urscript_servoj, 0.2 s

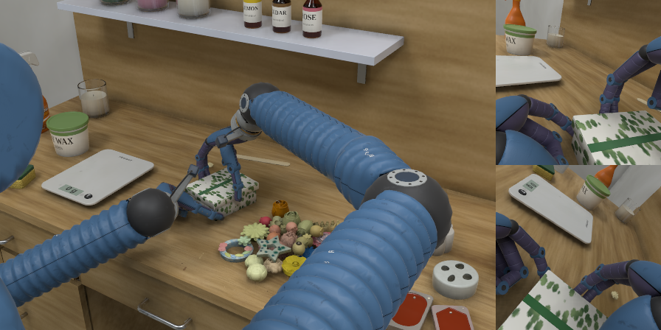R joints 98 3 -93 63 107 -51 -19, 838 263 47, -9 3 -100, 28 96 1, 100, tips 15 -15 141, 24 100 143, 7 100 142, -9 35 60. L joints 37 37 -34 120 -9 -91 128, 787 278 16, 79 -22 -58, -27 -96 0, 62, tips 15 12 142, 15 -95 142, 7 -35 75, -8 -32 66. Torso joints 225. Camera -115 -473 743, 72 50 -47, 56 -83 -3
servoj([1.7082, 0.0574, -1.6265, 1.0998, 1.8593, -0.8984, -0.3258]) # right
rq_move(36) # right
set_thumb([0.015, -0.015, 0.141]) # right
set_index([0.024, 0.100, 0.143]) # right
set_middle([0.007, 0.100, 0.142]) # right
set_ring([-0.009, 0.035, 0.060]) # right
servoj([0.6506, 0.6468, -0.5874, 2.0924, -0.1541, -1.5833, 2.2370]) # left
rq_move(119) # left
set_thumb([0.015, 0.012, 0.142]) # left
set_index([0.015, -0.095, 0.142]) # left
set_middle([0.007, -0.035, 0.075]) # left
set_ring([-0.008, -0.032, 0.066]) # left
set_torso([0.225])

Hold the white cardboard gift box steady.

servoj([1.7016, 0.0565, -1.6265, 1.0980, 1.8557, -0.8960, -0.3278]) # right
rq_move(69) # right
set_thumb([0.014, -0.010, 0.143]) # right
set_index([0.024, 0.096, 0.143]) # right
set_middle([0.007, 0.098, 0.142]) # right
set_ring([-0.009, 0.034, 0.060]) # right
rq_move(127) # left
set_thumb([0.015, 0.010, 0.142]) # left
set_index([0.015, -0.092, 0.142]) # left
